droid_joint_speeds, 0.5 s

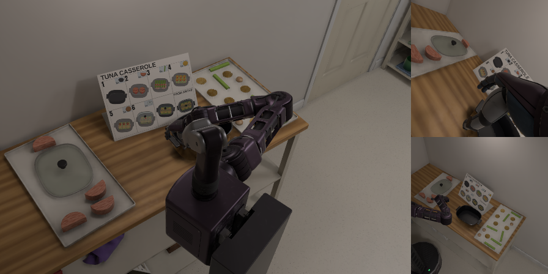R joints 56 90 -71 139 46 -59 62, 380 -284 233, 0 0 -100, 100 0 0, 66, tips 13 0 105, 20 78 106, 5 79 105, -9 34 55, -18 33 50. Torso joints 818. Base. Camera -274 497 1398, 37 -56 -74, -79 -61 6

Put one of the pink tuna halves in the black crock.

[-0.04, -0.94, -0.04, -0.37, -0.36, -0.51, 0.25, 0.18, 0.000, 0.000, 0.000, 0.000, 0.000, 0.000, 0.000, 0.000, 0.000, 0.000, 0.000, 0.000, 0.000, 0.000, 0.000, 0.000, 0.000, 0.000, 0.000]
